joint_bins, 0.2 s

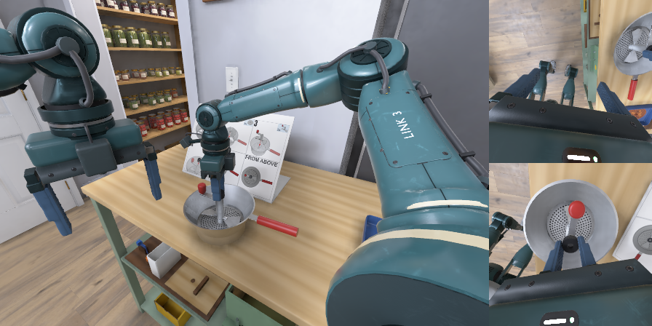R joints -49 140 38 90 123 -71 -13, 499 -290 123, -1 1 -100, 68 -74 -1, 29. L joints 117 3 -89 78 -64 97 -103, 412 -60 251, 0 0 -100, 0 -100 0, 110. Torso joints 357. Base. Camera 100 -57 453, 69 -56 -47, -63 -78 0

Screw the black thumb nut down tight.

130 129 125 129 130 130 210 44 128 128 128 128 128 128 128 255 128 128 128 128
